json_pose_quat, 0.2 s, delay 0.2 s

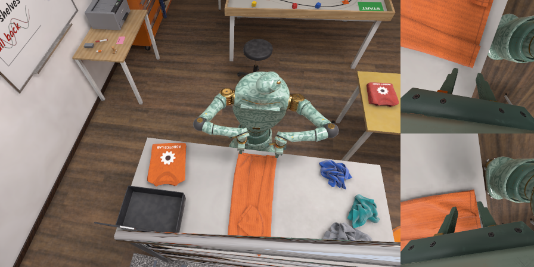R 407 -99 108, 1 0 -100, -100 0 -1, 46. L 407 152 110, 1 1 -100, -100 -1 -1, 43. Base. Camera 1307 -83 1766, -51 -17 -85, -18 98 -9
{"right": {"position": [0.407, -0.099, 0.108], "rotation": [0.007, -0.706, 0.708, -0.004], "gripper": 0.046}, "left": {"position": [0.407, 0.152, 0.110], "rotation": [0.005, -0.712, 0.702, 0.001], "gripper": 0.043}, "base": [0.000, 0.000, 0.000]}

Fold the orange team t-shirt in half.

{"right": {"position": [0.400, -0.086, 0.055], "rotation": [0.027, -0.707, 0.707, -0.021]}, "left": {"position": [0.405, 0.141, 0.055], "rotation": [0.025, -0.711, 0.702, -0.019]}}
